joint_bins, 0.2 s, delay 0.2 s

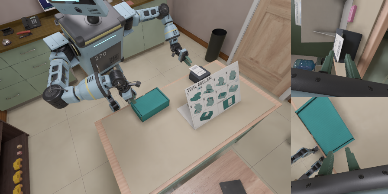R joints 107 34 -84 103 84 -79 8, 512 -96 208, 12 23 -97, 87 -50 -1, 30. L joints 89 84 -119 95 -95 -40 87, 488 511 93, 95 -22 -20, -19 4 -98, 28. Torso joints 442. Base. Camera 995 -343 917, -50 35 -79, 67 74 -10

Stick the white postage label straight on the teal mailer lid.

128 128 128 128 128 128 128 71 129 120 125 119 130 122 132 65 128 128 128 128
